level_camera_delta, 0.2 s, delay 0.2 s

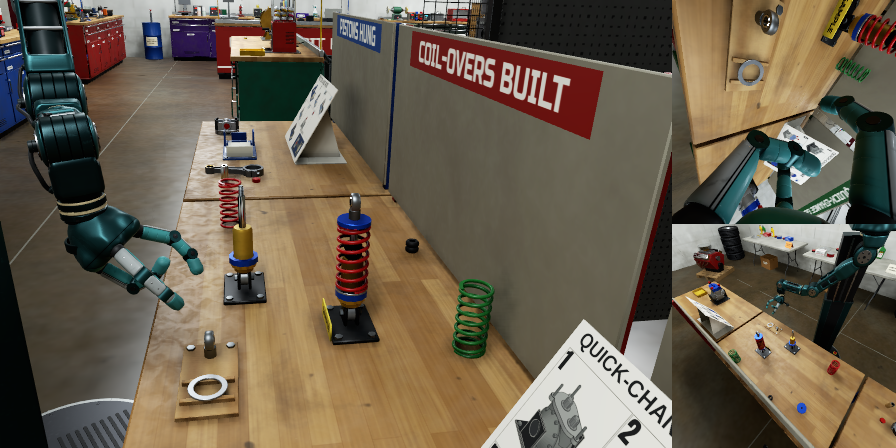R -220 393 691, 70 71 -3, 71 -70 -3, 78, tips 0 30 107, 48 28 153, -48 28 153. Base. Camera 566, 1 38 93, 100 -3 0

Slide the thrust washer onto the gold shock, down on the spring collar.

R500516500500500500501t500500500i500500500m500500500 B500500500
